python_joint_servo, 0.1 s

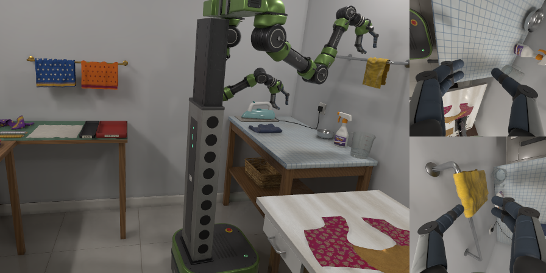R joints -13 60 99 -20 -90 -171, 746 -133 1486, 49 -6 -87, -86 14 -49, 49, tips 0 -34 146, 12 33 147, -12 32 147. L joints -27 -23 146 -24 -61 -152, 415 116 1121, 43 -8 -90, 90 2 43, 49, tips 0 34 146, 12 -33 147, -12 -33 146. Torso joints 757. Base. Camera -644 -1540 1478, 31 90 -30, 95 -31 6
right.servo_j([-0.222, 1.043, 1.720, -0.346, -1.571, -2.991])
right.gripper.move(0.049)
right.move_thumb(0.000, -0.034, 0.146)
right.move_index(0.012, 0.033, 0.147)
right.move_middle(-0.012, 0.032, 0.147)
left.servo_j([-0.468, -0.408, 2.551, -0.426, -1.072, -2.658])
left.gripper.move(0.049)
left.move_thumb(0.000, 0.034, 0.146)
left.move_index(0.012, -0.033, 0.147)
left.move_middle(-0.012, -0.033, 0.146)
torso.move(0.757)
base.move(0.000, 0.000, 0.000)

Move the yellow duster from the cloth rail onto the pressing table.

right.servo_j([-0.200, 1.075, 1.614, -0.302, -1.495, -2.986])
right.move_middle(-0.012, 0.033, 0.147)
left.gripper.move(0.050)
left.move_middle(-0.012, -0.033, 0.147)
